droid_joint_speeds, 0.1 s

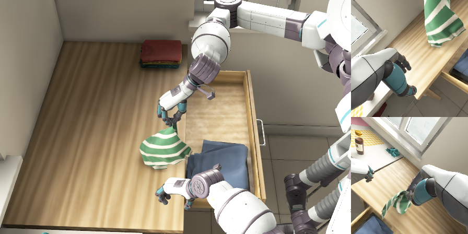R joints 100 39 -79 118 50 -82 67, 675 -14 418, 0 1 -100, 98 20 0, 0, tips 21 54 150, 27 68 154, 7 63 151. L joints 72 61 -69 115 47 -53 35, 659 217 230, 0 0 -100, -91 42 0, 60, tips 21 -18 153, 30 -98 154, 6 -98 155. Torso joints 495. Base. Camera 682 1061 1618, -1 -67 -74, -100 1 1

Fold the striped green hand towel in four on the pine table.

[0.00, -0.02, 0.01, 0.01, 0.00, -0.02, 0.02, 1.00, 0.000, 0.000, 0.000, 0.000, 0.000, 0.000, 0.000, 0.000, 0.000, 0.00, 0.00, 0.00, 0.00, 0.00, 0.00, 0.00, 0.49, 0.000, 0.000, 0.000, 0.000, 0.000, 0.000, 0.000, 0.000, 0.000, 0.000, 0.000, 0.000, 0.00]
